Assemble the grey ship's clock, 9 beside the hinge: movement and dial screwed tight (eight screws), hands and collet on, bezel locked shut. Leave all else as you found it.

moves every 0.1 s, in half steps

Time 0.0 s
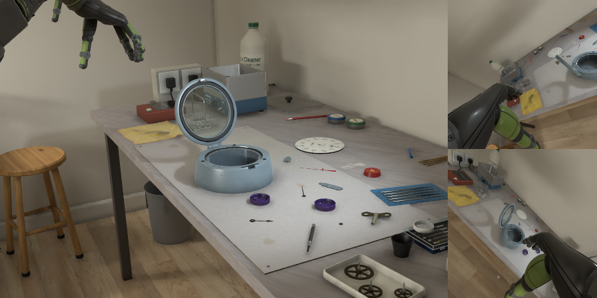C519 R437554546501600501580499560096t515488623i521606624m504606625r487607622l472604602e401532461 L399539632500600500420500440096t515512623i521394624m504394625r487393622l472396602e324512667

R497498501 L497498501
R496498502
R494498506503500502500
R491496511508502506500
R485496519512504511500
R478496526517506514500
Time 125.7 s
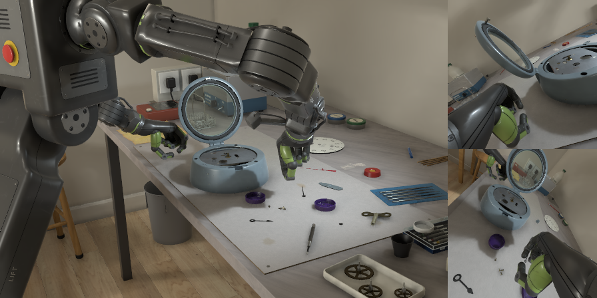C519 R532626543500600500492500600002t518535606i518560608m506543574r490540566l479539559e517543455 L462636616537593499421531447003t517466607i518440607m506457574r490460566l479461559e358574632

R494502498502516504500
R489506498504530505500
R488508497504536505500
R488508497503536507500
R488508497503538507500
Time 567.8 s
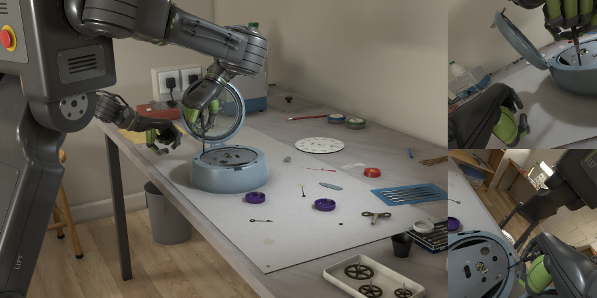C519 R482613592490599495434490425000t517536606i519553609m506545562r490543556l478542550e509554544 L458636625537593499421531447003t517466607i518440607m506457574r490460566l479461559e353568631

R501500498
R501502498
R499502497
R499502497
hold
hold
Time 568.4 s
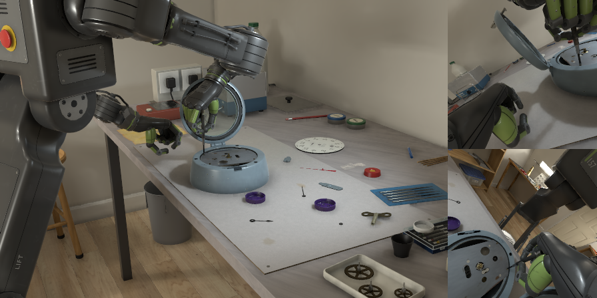C519 R482613592490599495434490425000t517536606i519553609m506545562r490543556l478542550e509554544 L458636625537593499421531447003t517466607i518440607m506457574r490460566l479461559e353568631

R499502497500524500500
R499504497500548500500
R501504498500556500500
R501504498500558500500
R501504498500560500500e528508447
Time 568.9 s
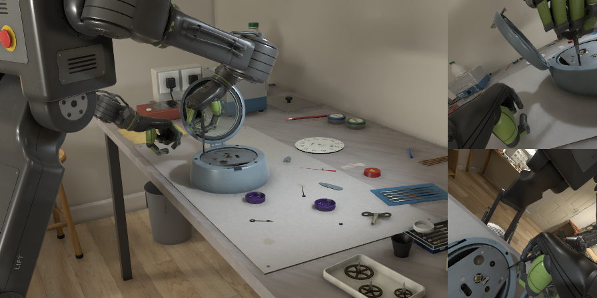C519 R482613593489599499411490455000t517536606i519553608m506545562r490543556l478542550e514556535 L458636625537593499421531447003t517466607i518440607m506457574r490460566l479461559e353568631

R501504498500556500500
R499502497500534500500
hold
hold
R500504500500518500500
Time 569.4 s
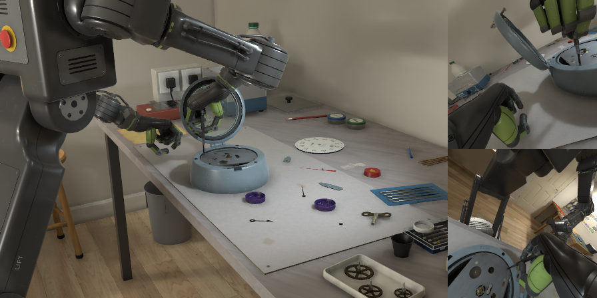C519 R482613593489599502403490479000t517536606i519553608m506545562r490543556l478542550e517557528 L458636625537593499421531447003t517466607i518440607m506457574r490460566l479461559e353568631

R500504500500536500500
R499504497500542500500
R501504496502538501500
R501504498502524501500
hold
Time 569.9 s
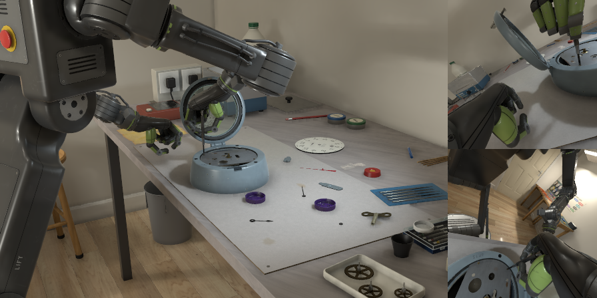C519 R482613593490599506401489509000t516535606i519553608m506545562r490543556l478542550e520559519 L458636624537593499421531447003t517466607i518440607m506457574r490460566l479461559e353568631

hold
hold
hold
R499504497500514500500
R499504497500526500500
